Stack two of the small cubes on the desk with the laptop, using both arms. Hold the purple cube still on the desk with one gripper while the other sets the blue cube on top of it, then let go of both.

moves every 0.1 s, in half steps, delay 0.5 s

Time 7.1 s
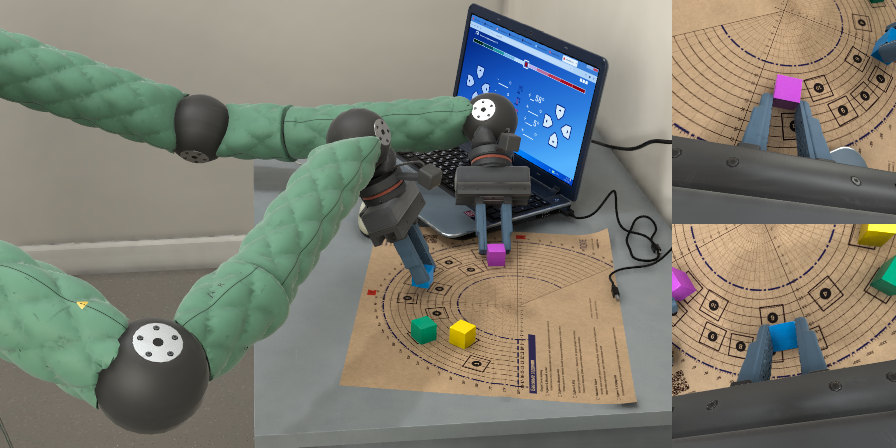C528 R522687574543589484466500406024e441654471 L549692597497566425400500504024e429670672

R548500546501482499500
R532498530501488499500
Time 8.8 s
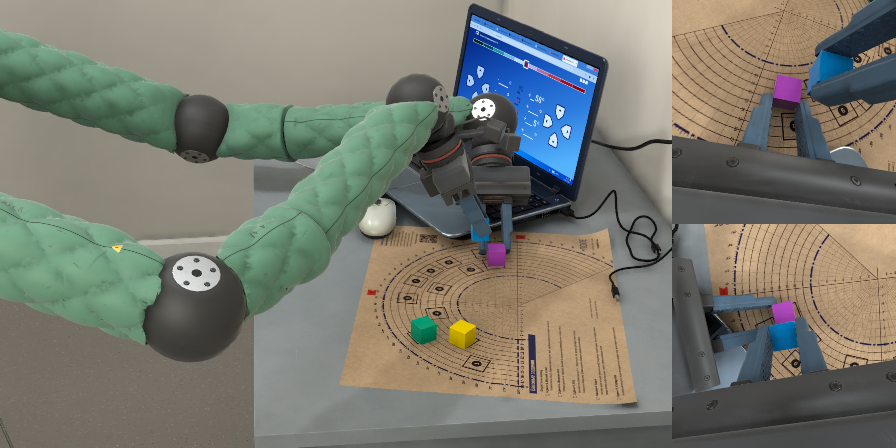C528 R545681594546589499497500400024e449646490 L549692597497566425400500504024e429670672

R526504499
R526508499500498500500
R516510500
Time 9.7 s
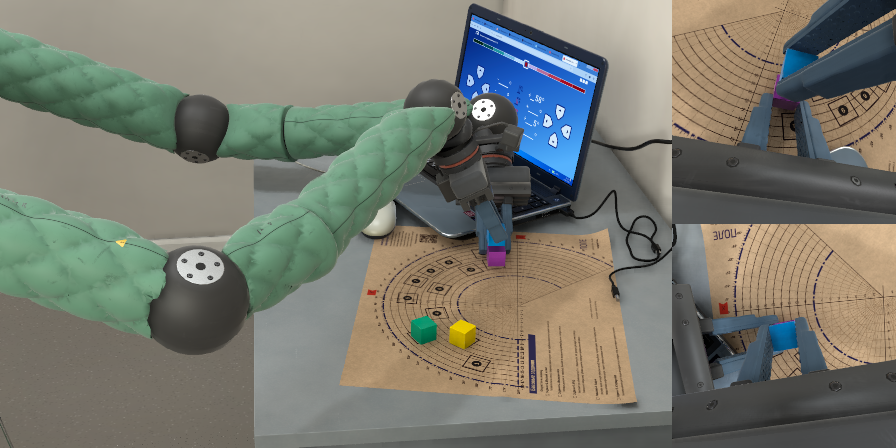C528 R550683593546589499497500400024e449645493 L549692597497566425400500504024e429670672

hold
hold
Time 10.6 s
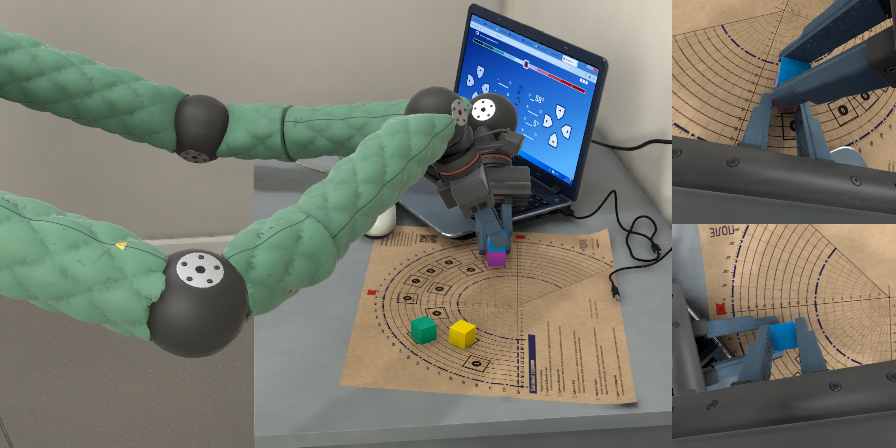C528 R551686593546589499497500400024e449646493 L549692597497566425400500504024e429670672

R489474499
R483462499
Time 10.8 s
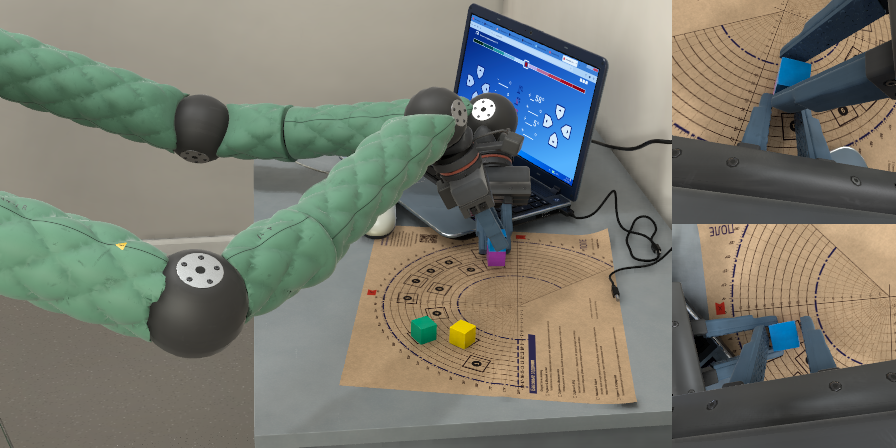C528 R551686593546589499497500400034e449647493 L549692597497566425400500504024e429670672

R472450498500500500509 L497496500500500500522
R455436497
R439434495500500500518
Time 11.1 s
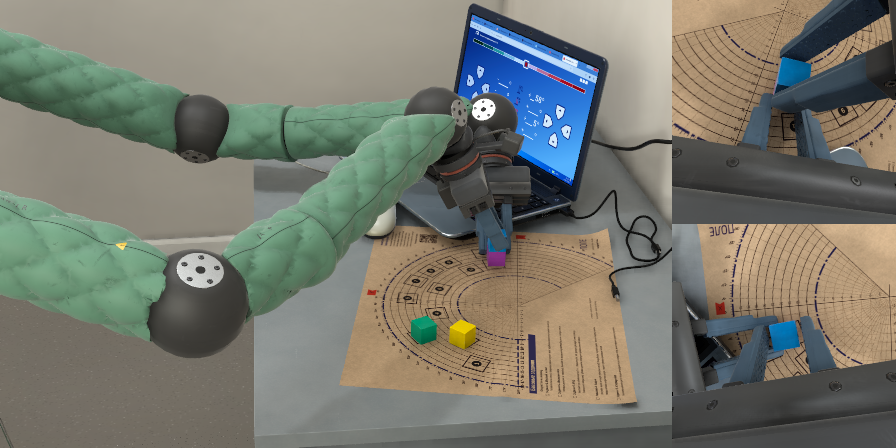C528 R551685593546589499497500400034e449646493 L549692597497566425400500504024e429670672

R425440491 L497494500
R425454491501500501509 L498490504
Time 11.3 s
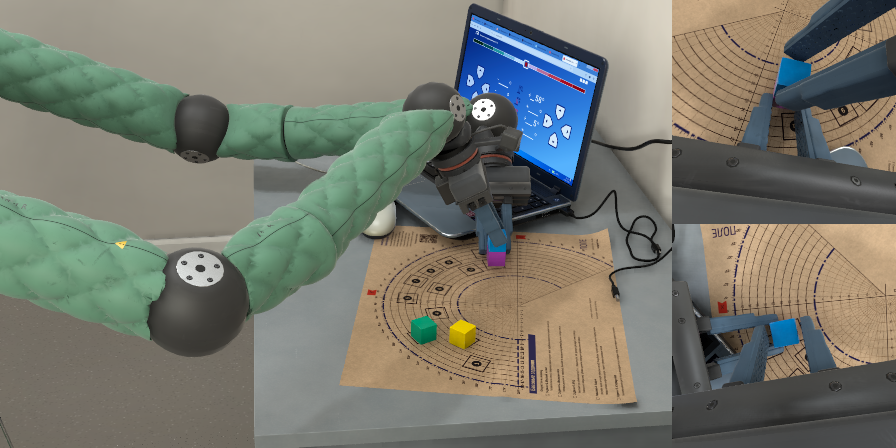C528 R550684593546589499497500400034e449646492 L549692597497566425400500504024e429670672

R435462493 L499484508
R451472496499500501509 L497474518
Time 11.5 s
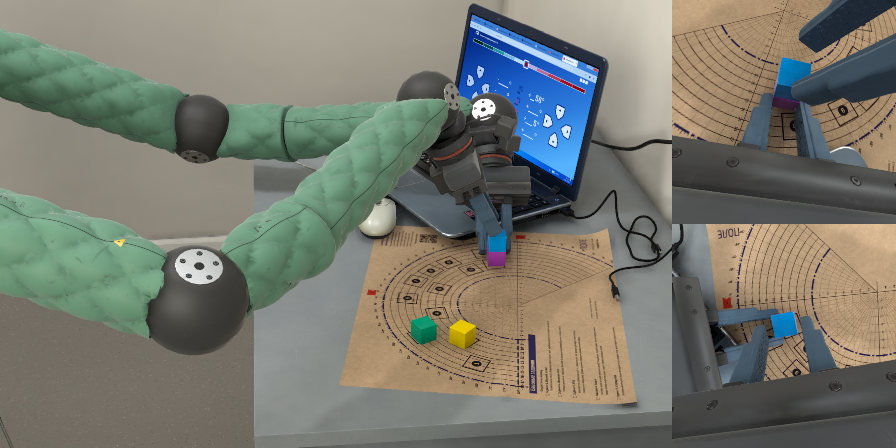C528 R548680593546589499497500400034e449644491 L549692597497566425400500504024e429670672

R468480497 L495460531
R483490499 L490442543499500499508
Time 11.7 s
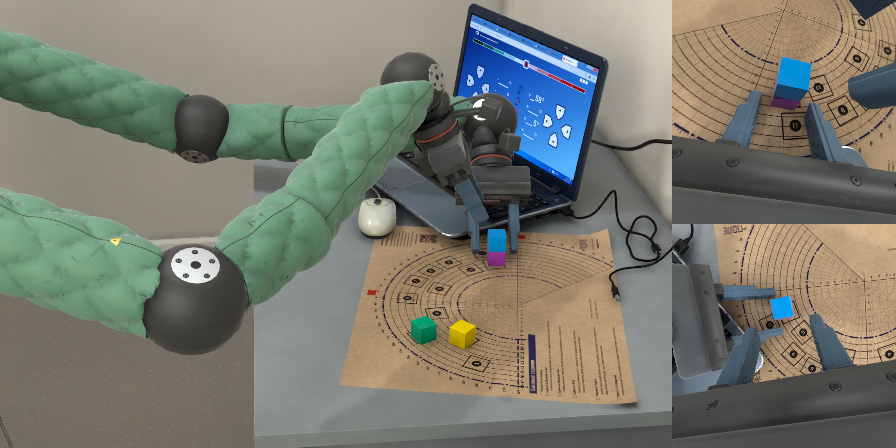C528 R541671593546589499497500400052e449642487 L549692597497566425400500504046e429670672

R492494499 L480426553
L472422559500500500508
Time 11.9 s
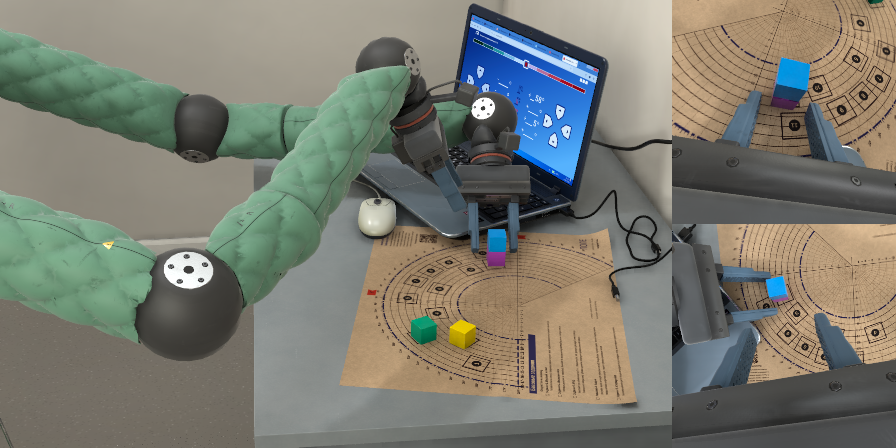C528 R533666592546589499498501400061e448641483 L549692597497566425400500504046e429669672

L473430554
L478444541500500500508e501478526
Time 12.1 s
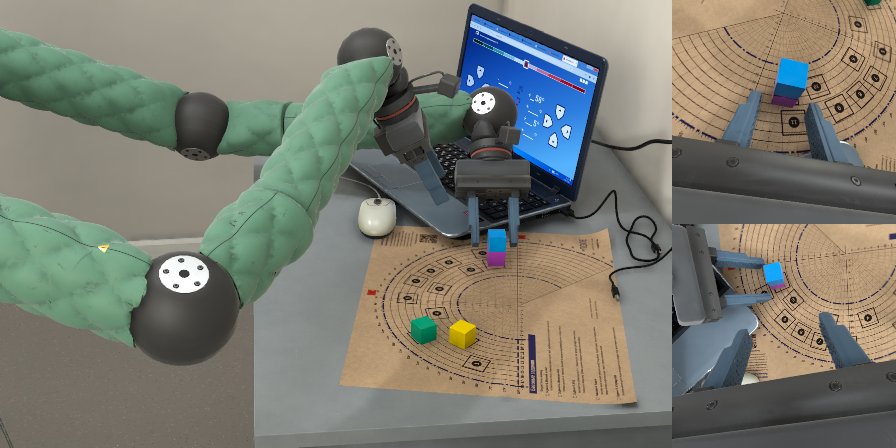C528 R527663592546589499498500400070e448640481 L549689599497566425400500504046e429669674

L484462525
L489478512
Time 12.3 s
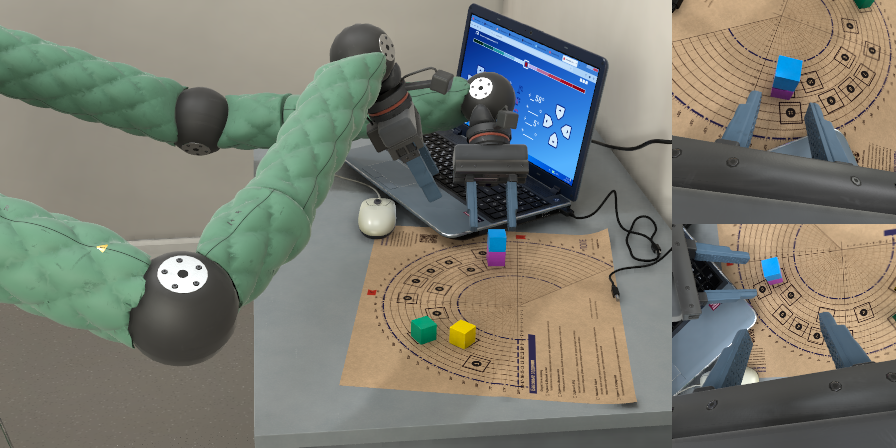C528 R525662591546589499498500400070e448640480 L549684603497565424400500503054e428668677

L496492504
hold
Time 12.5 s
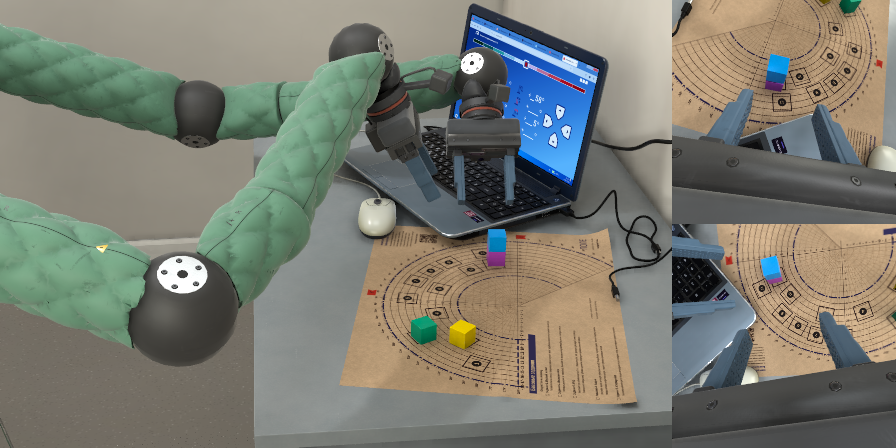C528 R525662591546589499498500400070e448640480 L546676610498565424400500503062e427666683

R497496497
L496496498
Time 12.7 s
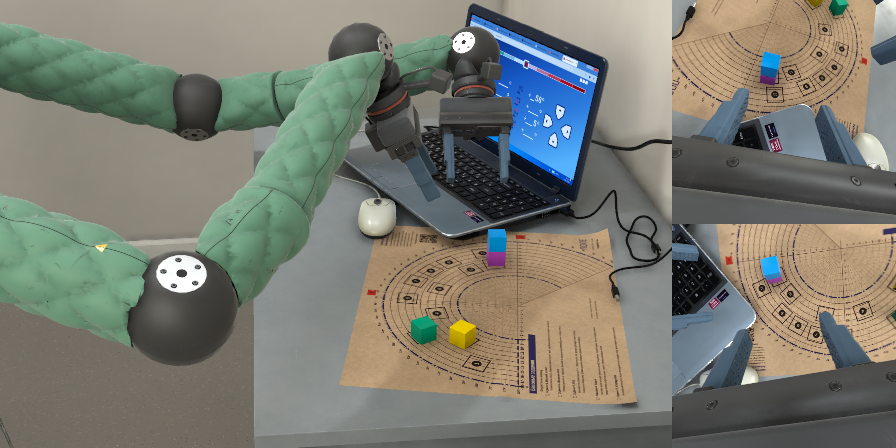C528 R525662591546589499497500400070e448640480 L544670615498566424400500503070e426665688

hold
hold
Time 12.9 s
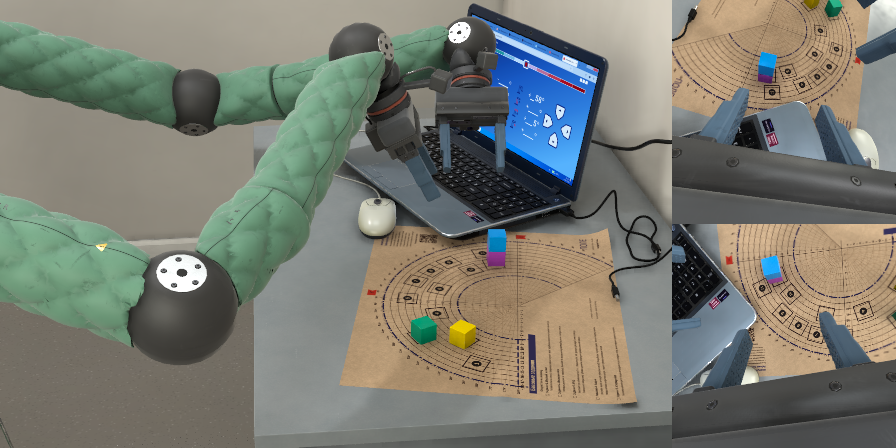C528 R525662592546589499498500400070e448640480 L543667616498565424400500503070e425664689

hold
R499498499
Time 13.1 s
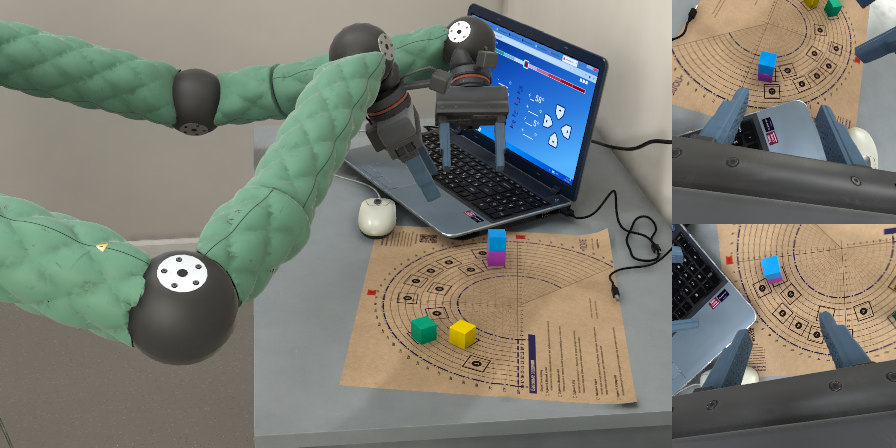C528 R525662592546589499498500400070e448640480 L543667617498565424400500503070e425664689

hold
hold
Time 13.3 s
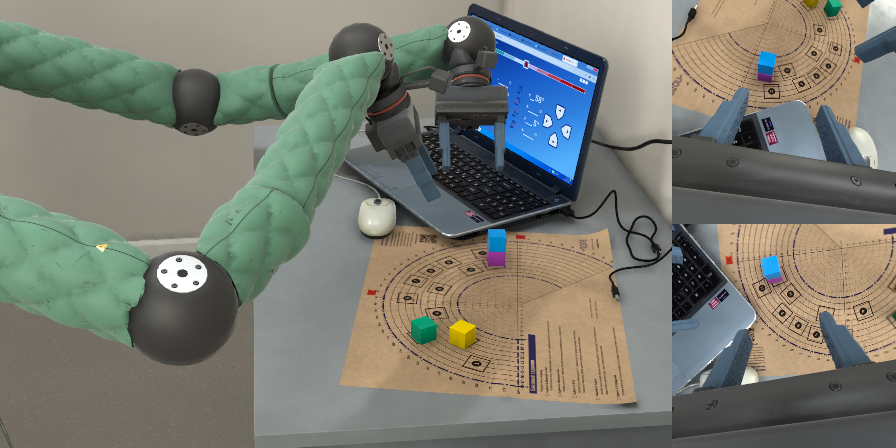C528 R525662591546589499498500400070e448640480 L542667617498565424400500503070e425664690

R497496500
hold
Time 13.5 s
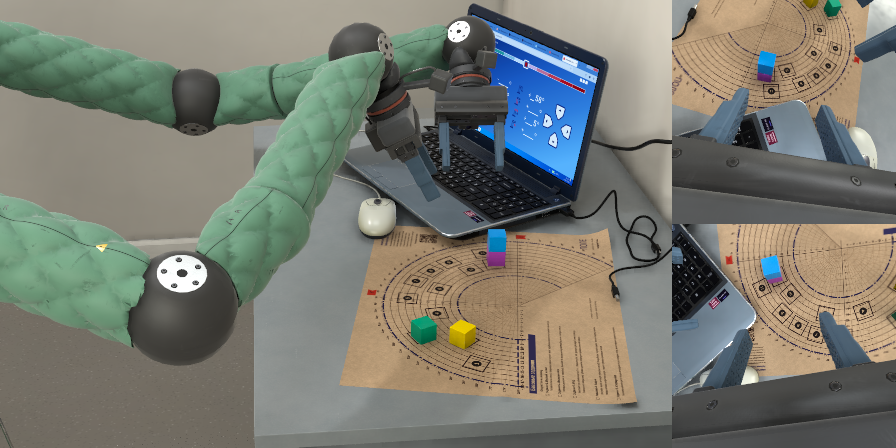C528 R525662591546589499498500400070e448640480 L542667617498565424400500503070e425664690

hold
hold
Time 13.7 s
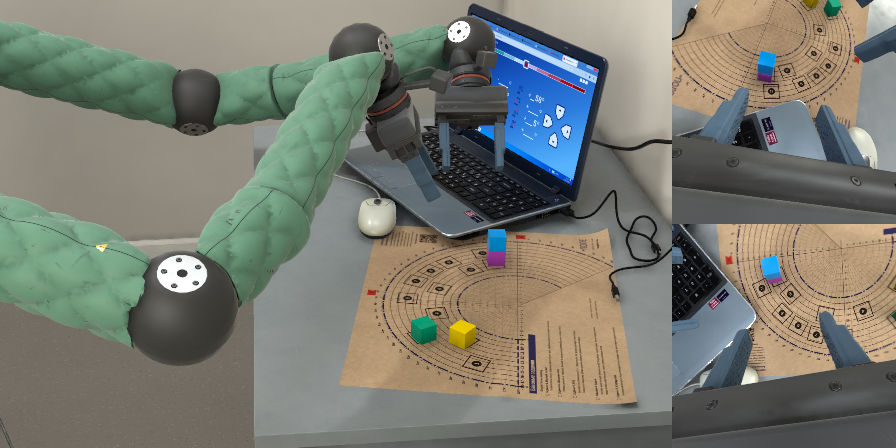C528 R525662591546589499498500400070e448640480 L542667617498565424400500503070e425664690

hold
hold
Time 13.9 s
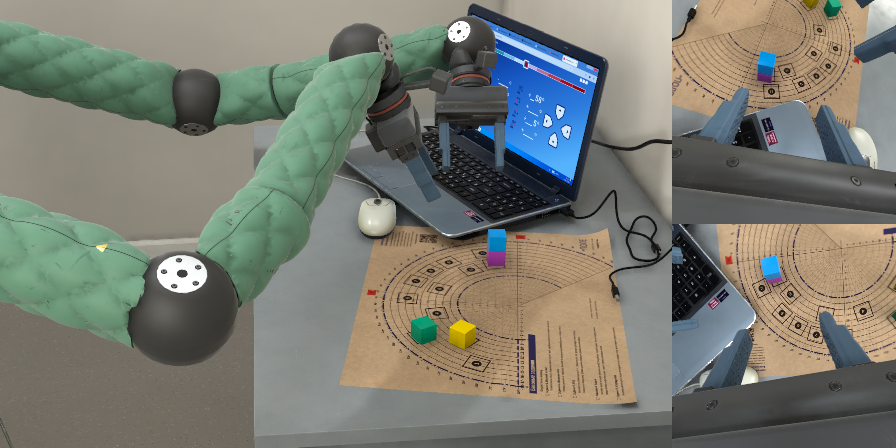C528 R525662591546589499498500400070e448640480 L542667617498565424400500503070e425664690

hold
hold
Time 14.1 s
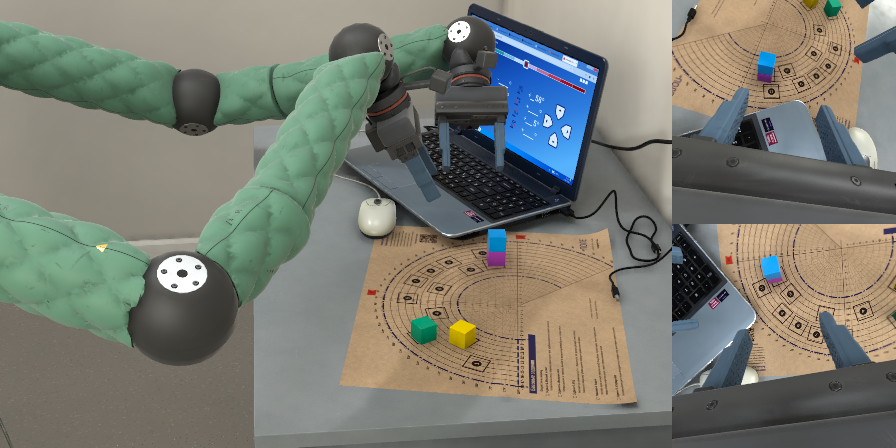C528 R525662591546589499498500400070e448640480 L542667617498565424400500503070e425664690

done
